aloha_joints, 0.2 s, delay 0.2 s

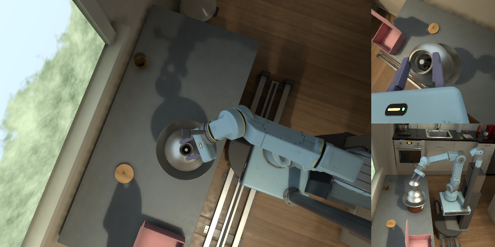R joints 59 -9 56 113 49 52 90, 502 126 1152, 61 52 -60, 65 -76 -1, 44. Torso joints 412. Base. Camera 492 143 1950, 3 -10 -99, -94 -33 0
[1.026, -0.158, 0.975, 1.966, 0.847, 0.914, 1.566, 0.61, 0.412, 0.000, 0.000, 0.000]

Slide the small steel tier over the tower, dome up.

[1.016, -0.148, 0.976, 1.998, 0.882, 0.880, 1.537, 0.49, 0.412, 0.000, 0.000, 0.000]
